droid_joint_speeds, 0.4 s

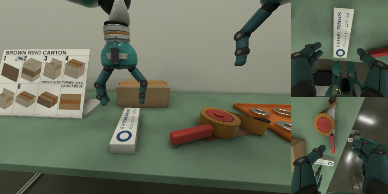R joints 107 87 -84 122 -68 86 49, 358 -264 228, 0 2 -100, -99 -14 -1, 70, tips 0 -44 145, 12 43 147, -12 43 147. L joints 100 34 -82 85 -82 82 -28, 472 15 117, 0 0 -100, -14 -99 0, 90, tips 0 54 145, 12 -53 146, -12 -53 147. Torso joints 486. Base. Head -8 22. Camera 200 -13 231, 92 -13 -37, -14 -99 0

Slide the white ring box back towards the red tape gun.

[0.00, 0.00, 0.00, 0.00, 0.00, 0.00, 0.00, 0.45, 0.000, 0.000, 0.000, 0.000, 0.000, 0.000, 0.000, 0.000, 0.000, 0.25, 0.43, 0.15, 0.51, 0.29, 0.21, 0.17, 0.29, 0.000, 0.000, 0.000, 0.000, 0.000, 0.000, 0.000, 0.000, 0.000, 0.000, 0.000, 0.000, 0.000, 0.00, 0.00]
